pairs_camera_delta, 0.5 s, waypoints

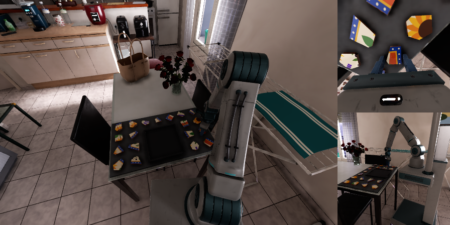R 233 123 852, 0 68 74, 54 -62 57, 52. Base. Camera 1490, 0 -68 -74

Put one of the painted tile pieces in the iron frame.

position x=-1 y=-11 z=-13 rotation rx=+0.0 ry=+0.3 rz=+0.4 grip=-15 | base forward=+0 left=+0 turn_left=+0.0
